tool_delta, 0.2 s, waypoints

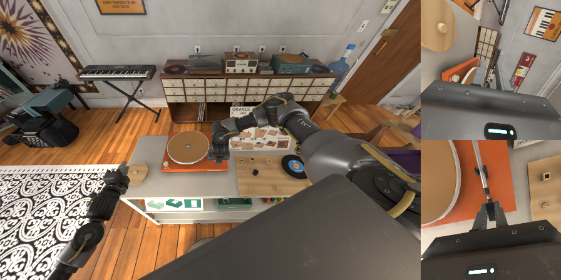R 42 686 448, 0 95 31, 100 -1 1, 17. L -405 584 343, -13 25 96, -4 -97 25, 22. Base. Head -24 49. Camera 790, 0 75 66, 100 0 0

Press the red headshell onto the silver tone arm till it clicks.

R506500502500500500483 L500500500 B500500500
